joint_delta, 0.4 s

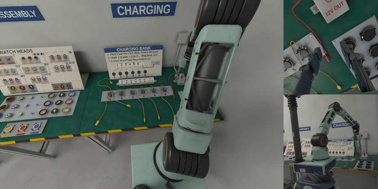R joints 16 33 -10 95 3 54 -10, 498 -218 120, -3 -4 -100, -29 -96 4, 48. Torso joints 322. Base. Camera -6 127 650, 60 -7 -79, -11 -99 0

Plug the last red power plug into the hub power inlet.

R493690507272476820502500 B500500500
